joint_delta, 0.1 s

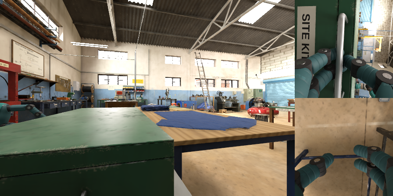R joints 93 140 -98 136 94 -56 -75, 242 -480 39, 1 0 -100, 0 100 0, 29, tips 0 -23 145, 12 22 147, -12 23 146. L joints 70 64 -34 51 -28 74 -96, 658 290 123, 31 -94 -18, 0 -19 98, 0, tips 0 6 144, 12 -8 147, -12 -2 146. Torso joints 369. Base. Head -12 0. Camera 181 -19 204, 98 -21 0, -21 -98 0

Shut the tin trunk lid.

R500500500500500500500499t500501500i500500500m500500500 L500496500493499503496500t500500499i500502499m500502499 B500500500
